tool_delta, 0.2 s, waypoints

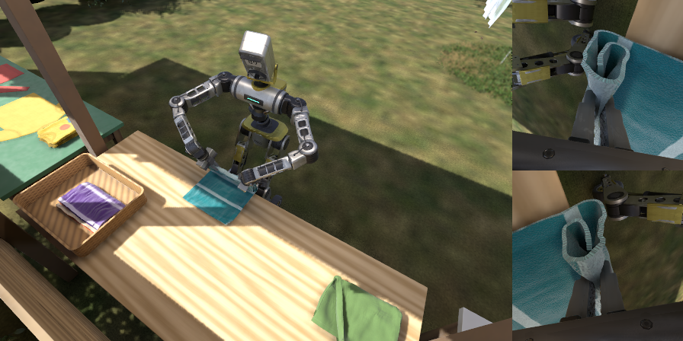R -157 1071 943, 49 86 14, 49 -40 77, 7. L 5 1071 841, -5 87 49, -48 41 -77, 8. Base. Camera 1936, 4 75 66, 100 -6 0

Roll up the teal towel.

R501491501485499505499 L501509501515500495499 B500500500
